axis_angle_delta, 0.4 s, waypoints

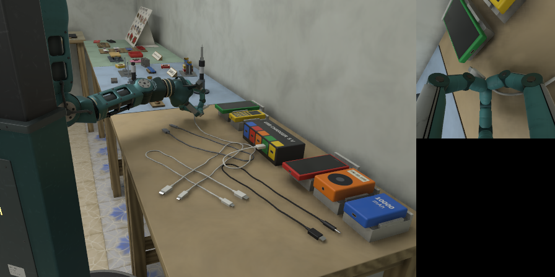R 465 -246 890, 57 -49 -66, -55 38 -75, 0, tips 0 -6 133, 8 5 137, -8 5 137. Base. Camera -637 -590 1296, 88 25 -41, 29 -96 2

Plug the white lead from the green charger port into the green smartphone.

position: 0.4 -1.1 -0.3; rotation: 0.57 0.45 -0.69 17.7; gripper: 1.6; thumb: 0.0 1.6 -1.4; index: -2.6 -1.5 -2.9; middle: 2.6 -1.5 -2.9
base: 0.0 0.0 0.0
